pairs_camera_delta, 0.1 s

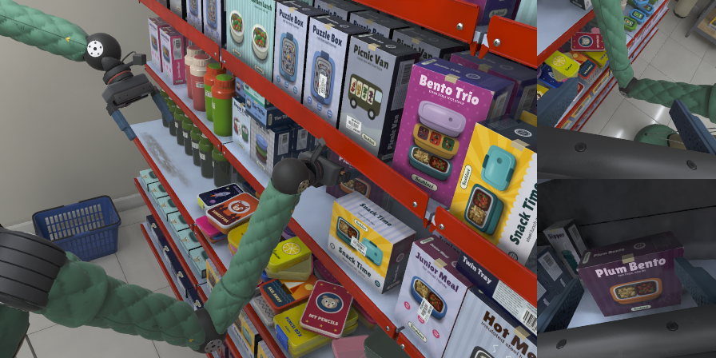R 191 -44 1264, 67 -19 72, 72 40 -57, 109. L -284 -129 1162, 54 84 5, -59 42 -69, 110. Camera 832, 4 -84 -55

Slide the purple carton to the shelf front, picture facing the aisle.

R: position x=+13 y=-5 z=+12 rotation rx=-0.2 ry=-0.2 rz=+0.3 | L: position x=+0 y=+0 z=+0
